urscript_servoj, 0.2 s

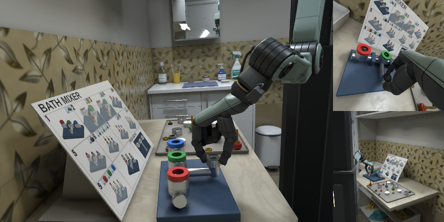R joints 0 18 81 -36 -92 78, 624 -121 84, 1 0 -100, 14 -99 0, 14, tips 16 33 148, 22 78 150, 8 54 76, -14 52 67. Torso joints 753. Base. Camera 1104 140 337, -75 -62 -23, -63 78 -7
servoj([0.0042, 0.3177, 1.4220, -0.6357, -1.6114, 1.3640])
rq_move(224)
set_thumb([0.016, 0.033, 0.148])
set_index([0.022, 0.078, 0.150])
set_middle([0.008, 0.054, 0.076])
set_ring([-0.014, 0.052, 0.067])
set_torso([0.753])
set_base([0.000, 0.000, 0.0000])

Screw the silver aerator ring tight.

servoj([-0.0056, 0.4438, 1.2330, -0.6375, -1.7934, 1.6977])
rq_move(255)
set_thumb([0.025, 0.056, 0.141])
set_index([0.024, 0.057, 0.143])
set_middle([0.008, 0.053, 0.076])
set_ring([-0.014, 0.052, 0.068])
set_base([0.000, 0.000, -0.0001])
